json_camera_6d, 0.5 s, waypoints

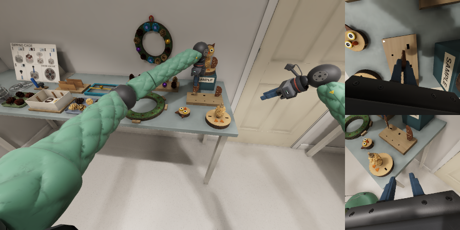R 469 -97 693, -48 24 84, 69 -49 53, 34. L 157 -207 907, 0 74 67, 49 -59 65, 7. Base. Camera 586, 0 -74 -67
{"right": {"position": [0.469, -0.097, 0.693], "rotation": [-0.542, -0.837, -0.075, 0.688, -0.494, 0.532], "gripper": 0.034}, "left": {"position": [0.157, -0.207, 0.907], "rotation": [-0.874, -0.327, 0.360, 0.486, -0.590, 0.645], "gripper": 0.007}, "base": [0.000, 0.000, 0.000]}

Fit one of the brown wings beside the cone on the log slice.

{"right": {"position": [0.469, -0.097, 0.693], "rotation": [-0.542, -0.837, -0.075, 0.688, -0.494, 0.532], "gripper": 0.034}, "left": {"position": [0.177, -0.168, 0.864], "rotation": [-0.164, -0.662, 0.731, 0.986, -0.115, 0.118], "gripper": 0.000}, "base": [0.000, 0.000, 0.000]}
